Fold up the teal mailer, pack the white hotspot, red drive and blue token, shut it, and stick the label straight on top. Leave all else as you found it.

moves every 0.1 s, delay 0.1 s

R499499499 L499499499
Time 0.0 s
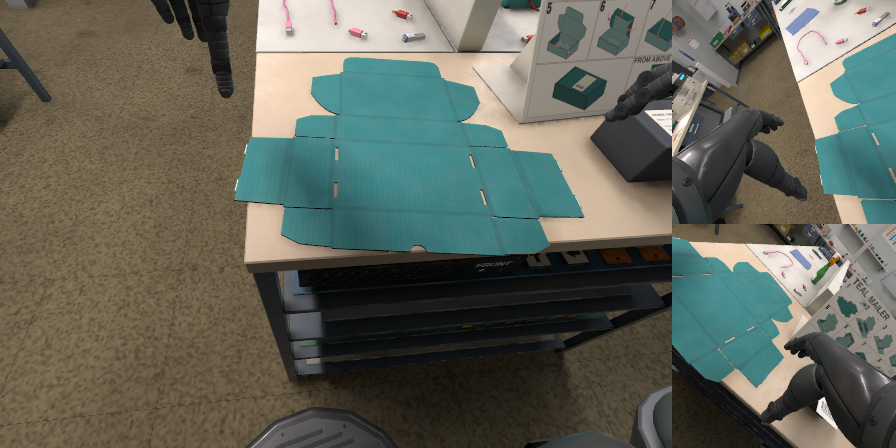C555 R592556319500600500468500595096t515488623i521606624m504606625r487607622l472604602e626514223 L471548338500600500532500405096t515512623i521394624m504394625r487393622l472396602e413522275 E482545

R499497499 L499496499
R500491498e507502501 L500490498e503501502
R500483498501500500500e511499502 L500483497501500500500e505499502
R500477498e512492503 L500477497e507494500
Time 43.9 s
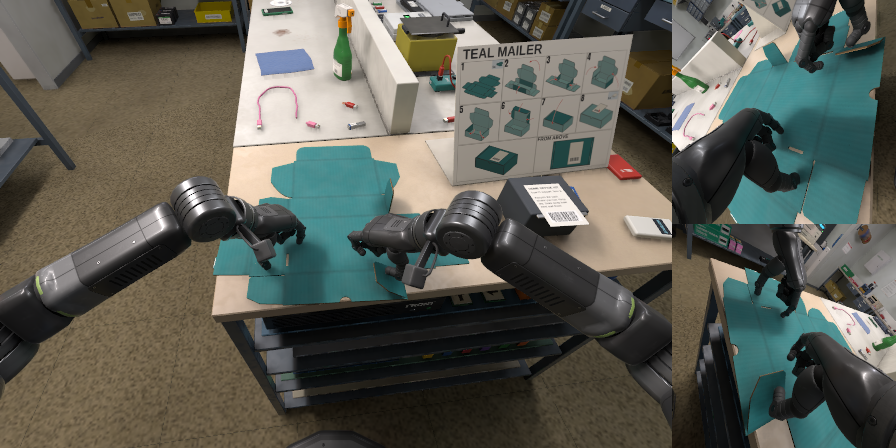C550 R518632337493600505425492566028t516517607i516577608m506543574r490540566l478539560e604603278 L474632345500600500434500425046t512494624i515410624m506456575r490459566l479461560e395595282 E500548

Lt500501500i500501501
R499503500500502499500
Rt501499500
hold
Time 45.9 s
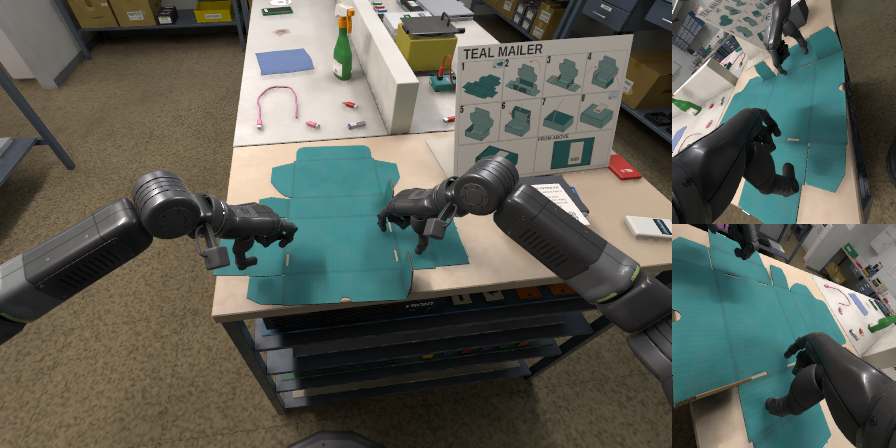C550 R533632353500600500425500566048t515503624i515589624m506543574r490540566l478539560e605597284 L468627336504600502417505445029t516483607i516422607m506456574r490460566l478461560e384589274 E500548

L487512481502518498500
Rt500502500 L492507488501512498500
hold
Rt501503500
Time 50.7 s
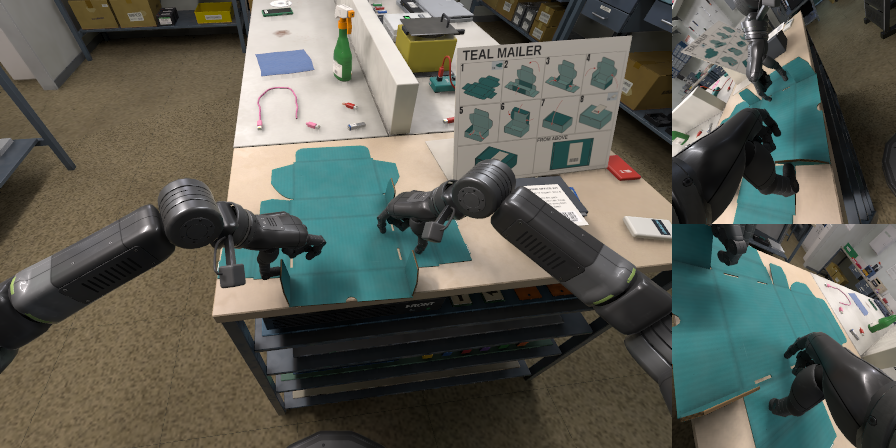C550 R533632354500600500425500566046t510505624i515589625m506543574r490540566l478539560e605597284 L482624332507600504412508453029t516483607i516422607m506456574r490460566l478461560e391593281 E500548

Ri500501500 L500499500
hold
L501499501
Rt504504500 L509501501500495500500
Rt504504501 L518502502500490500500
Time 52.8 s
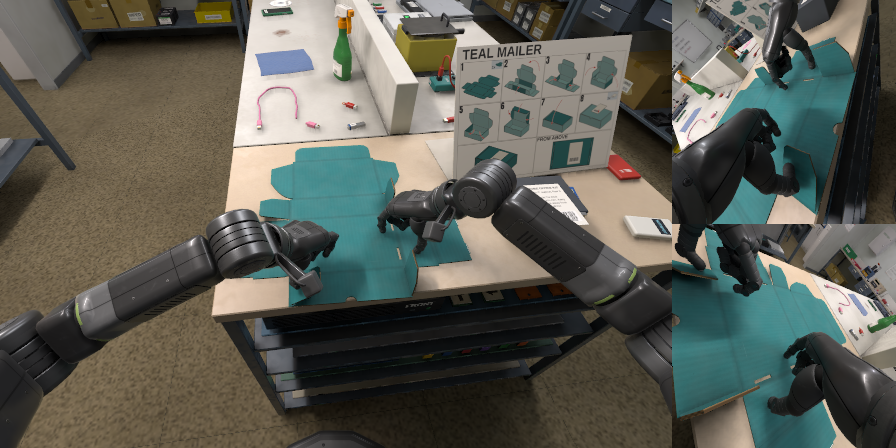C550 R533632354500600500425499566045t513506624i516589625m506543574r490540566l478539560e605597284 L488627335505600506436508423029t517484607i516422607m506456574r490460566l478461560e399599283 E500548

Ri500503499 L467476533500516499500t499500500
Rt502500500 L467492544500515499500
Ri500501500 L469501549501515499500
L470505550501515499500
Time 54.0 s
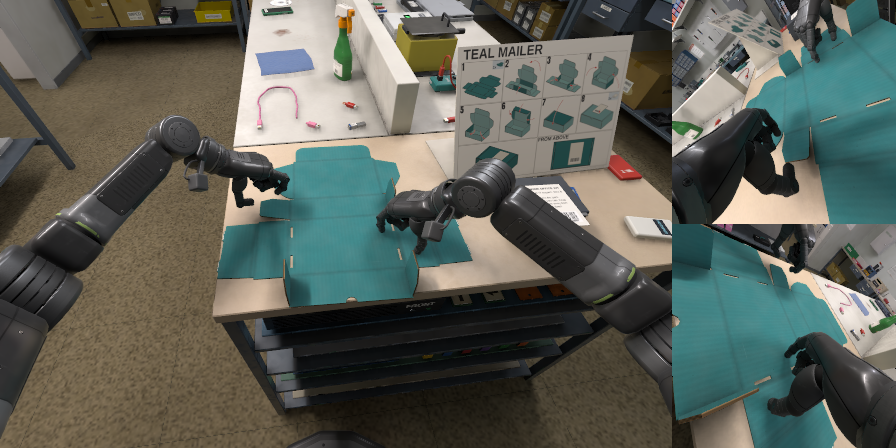C550 R533632354500600500425500566047t512505624i515590624m506543574r490540566l478539560e605596284 L461627377512599505409513461029t516483607i516422607m506456574r490460566l478461560e406588296 E500548

Rt501502500 L500500499
hold
hold
Rt500502500 L501499498
hold
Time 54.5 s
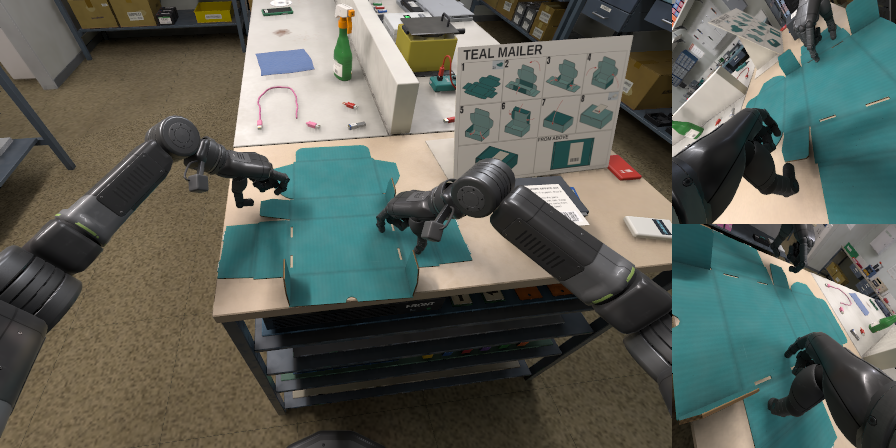C550 R533632354500600500425500566047t512505624i515591624m506543574r490540566l478539560e605597284 L461627377511599505409513461029t516483607i516422607m506456574r490460566l478461560e406588296 E500548

Ri500498500
hold
hold
Ri501498501 L500506500501500498500
L501513500502500496500
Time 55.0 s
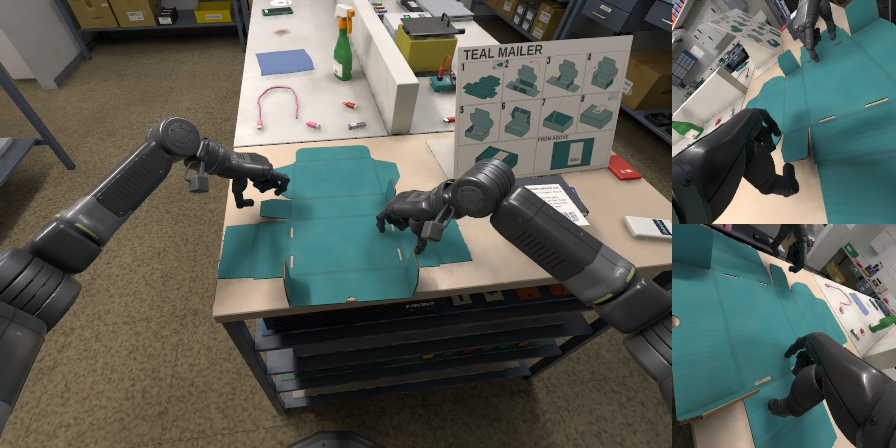C550 R533632354500600500425500566047t511505624i515590624m506543574r490540566l478539560e605597284 L461628377512599506409513461029t516483607i516422607m506456574r490460566l478461560e406589296 E500548

Rt501503500i501497501 L501518499502500494500
L503516500502500494500
L508510500502500496500
L514501501502501497500
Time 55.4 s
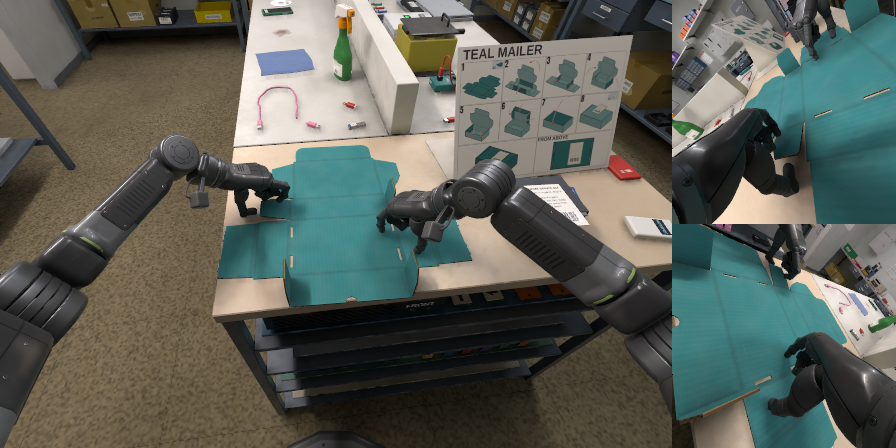C550 R533632354500600500425500566047t511505623i515590625m506543574r490540566l478539560e605597284 L463635377519598508410521461029t516483607i516422607m506456574r490460566l478461560e407593293 E500548

L514491500502500495500
Rt501504501 L511484500503500493500
L511481500502500496500
Ri500496500 L514482501499499502500
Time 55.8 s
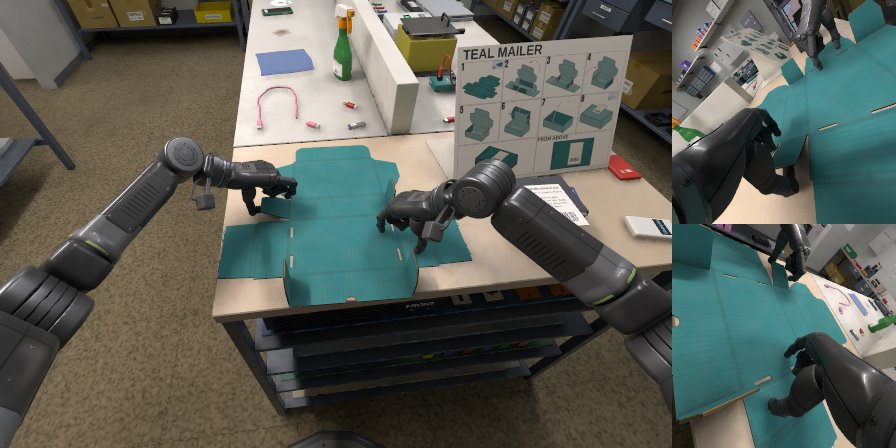C550 R533632354500600500425500566047t512505624i515590625m506543574r490540566l478539560e605597284 L468630377526596511412528462030t516484607i516422607m506456574r490460566l478461560e408594293 E500548

Rt501504501 L519484502497498507500
L522488503495496511500e510482517
L524491504495494512500e513481518
Rt501505500i501497500 L522493504495492511500
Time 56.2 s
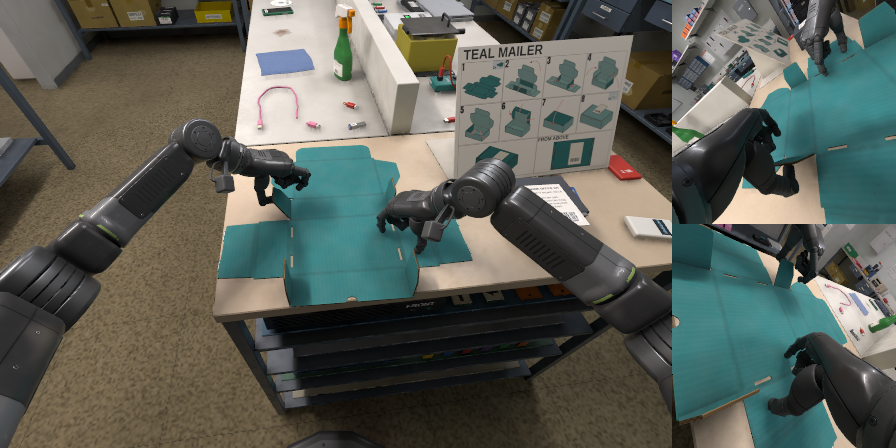C550 R533632354500600500425500566047t511505624i515589625m506543574r490540566l478539560e605596284 L476625378513599506411514456030t516484607i516422607m506456574r490460566l478461560e412588299 E500548

L515496502497494506500
Rt501504500
hold
L500499499500500500500
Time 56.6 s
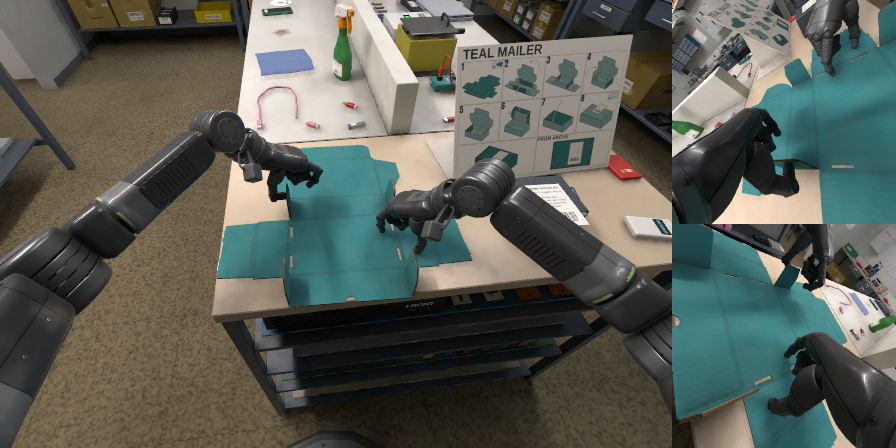C550 R533632354500600500425500566046t512505624i515589624m506543574r490540566l478539560e605596284 L479624379507600504413508451030t516484607i516422607m506456574r490460566l478461560e414586302 E500548

L500499499
hold
L505499501500497500500
Ri500497501 L513501503500492500500t500499499
Rt501505500 L519504505500487500500
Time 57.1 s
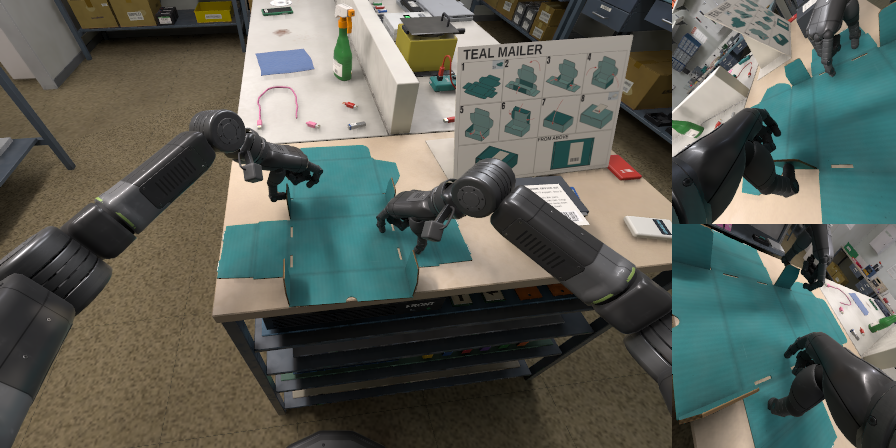C550 R533632354500600500425500566046t512505624i515589624m506543574r490540566l478539560e605597284 L480624379507600504414508449030t516484607i516422607m506456574r490460566l478461560e415586302 E500548

L518508505500484500500
L515511504500483500500
L510514504500483500500
Ri500497500 L506517503500484500500
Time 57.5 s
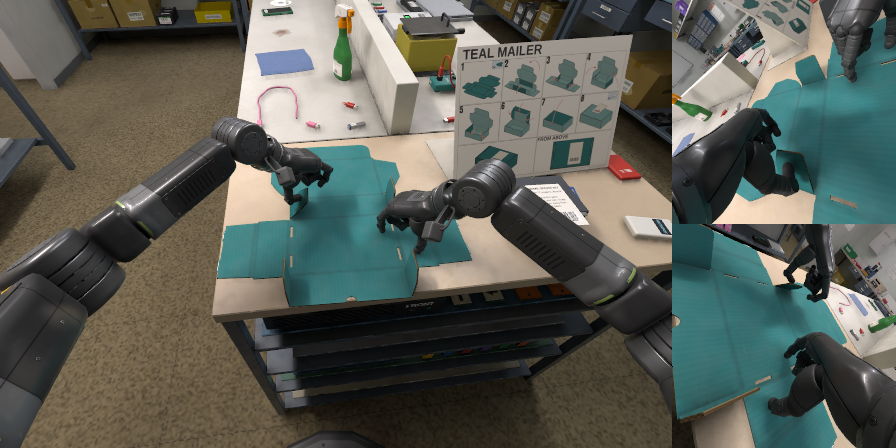C550 R533632354500600500425499566046t512505623i515590625m506543574r490540566l478539560e605597284 L487628381506600505428508431028t516483606i516422607m506456574r490460566l478461560e418588302 E500548

L504521503500484500500t500501500
L503517502501487500500
L501509501
Rt501505501
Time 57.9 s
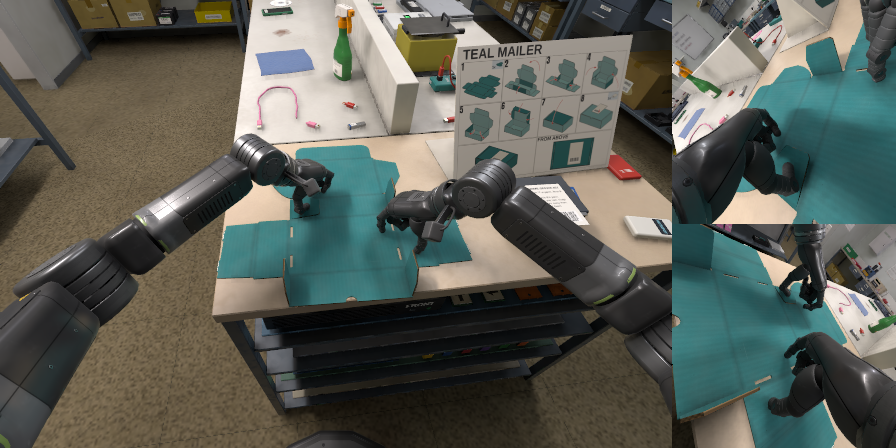C550 R533632354500600500425500566046t511506623i515590625m506543574r490540566l478539560e605597284 L488634383505600507443509418029t516483606i516422607m506456574r490460566l478461560e420592301 E500548

Rt502505501
hold
Rt503503499i500496496 L499502500t500502501
Rt504504493i501491487 L495491499499503500500
Rt504510485i501489484 L489478496499507500500
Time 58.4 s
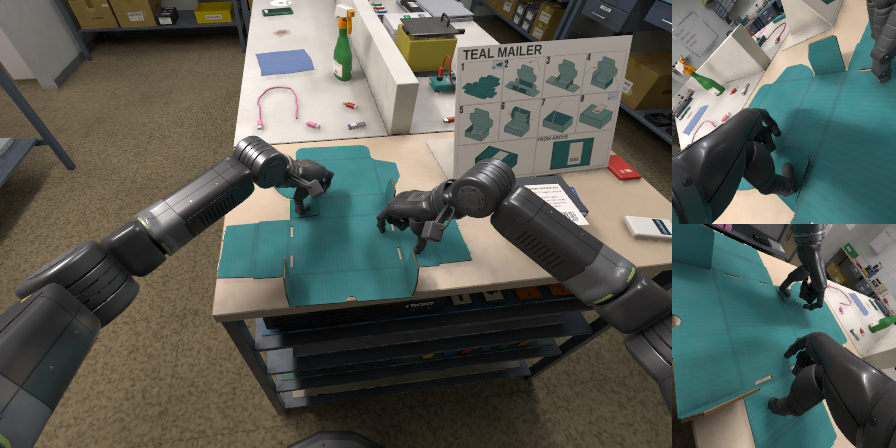C550 R533632354500600500425500566044t512506623i515586623m506543574r490540566l478539560e605597284 L488634383505600507443508418029t515483607i516422607m506456574r490460566l478461560e420591302 E500548

Rt504510485i500496491 L480465490500512500500t501501500
R499499499t501504491i500498494 L474462481500516500500
R501485499501499500500t500500498i500501500 L468467474501518500500t501499499
R504474500501497500500t500505500i501494498m500500499r500501499l500500499 L466478470500519500500
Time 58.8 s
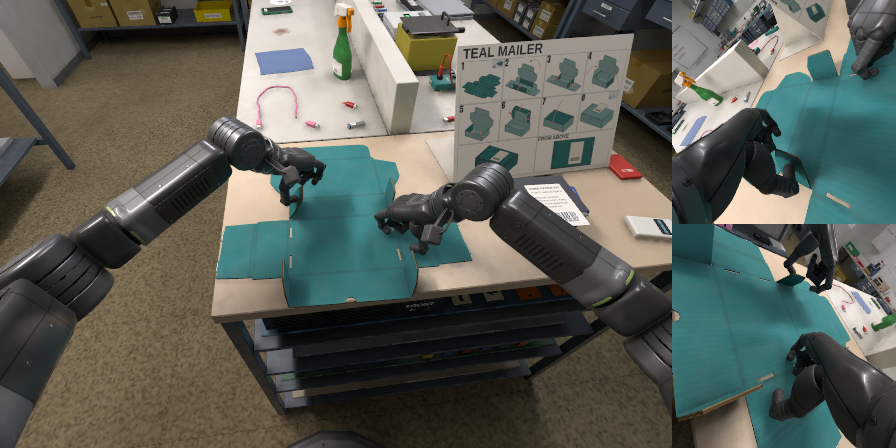C550 R533633353500600499425500566031t516515608i516578609m506543574r490540566l478539560e605596283 L480622377506600506429508430030t516485607i516422607m506456574r490460566l478461560e408586298 E500548

R511473503501492501500t500502498i500499499m499500500r500501500l501500500 L464492469500520500500
R519480505500487502500t500504499i500496499m500500499r500500499l500500499 L462501470499520499500e468497478
R524490506500483502500t501499498i500502499m500500501r500500501l500500501 L461506470499520499500
R525496505501482502500 L461506469500520499500
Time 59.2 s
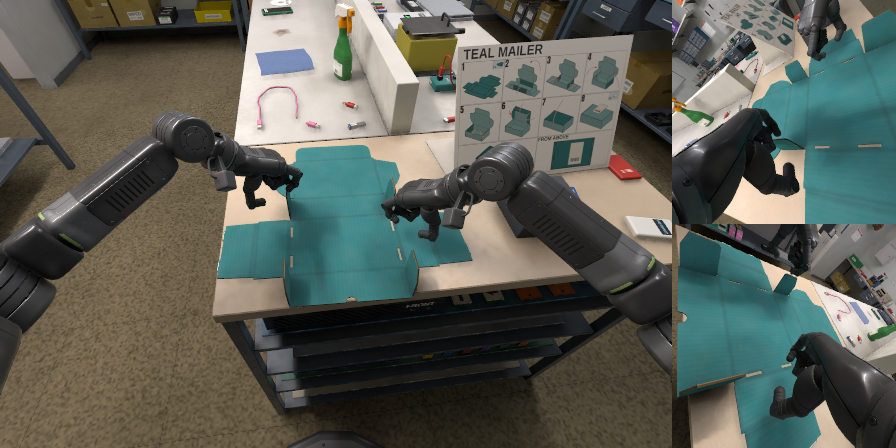C550 R539624355499600500417499556026t515518608i516575608m506543574r490540565l479539559e608591284 L466619366507600504413508451029t517483607i516422607m506456574r490460566l478461560e395585290 E500548

R524501505501481502500 L463508469500519500500
R525501505501481503500t500499500 L464511470500519500500
R525502505501481503500 L469521473499520499500
R525503505501482502500 L476529477499518498500
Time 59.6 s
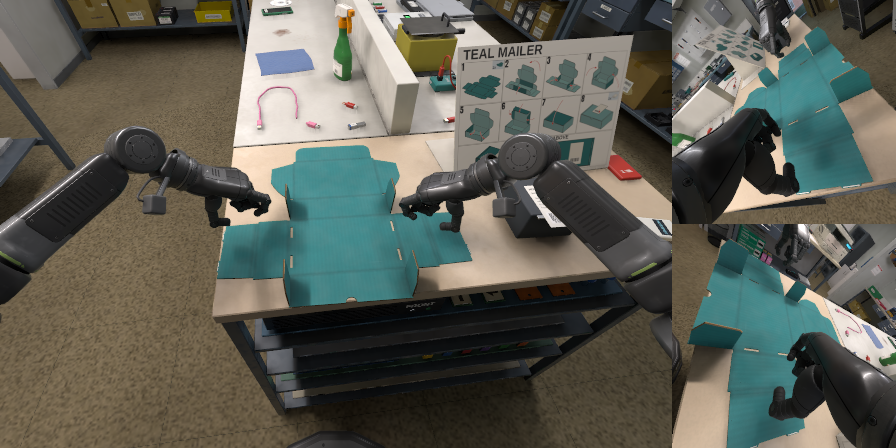C550 R548625357495600501405495532028t516517607i516577607m506543575r490540566l478539560e609590285 L451623354509600503403509476029t517483607i516422607m506456574r490460566l478461560e387586281 E500548

R524503505501481502500 L487523485500512498500
R524504504501481502500 L495509494
R523511502501481502500
R520515499501483502500
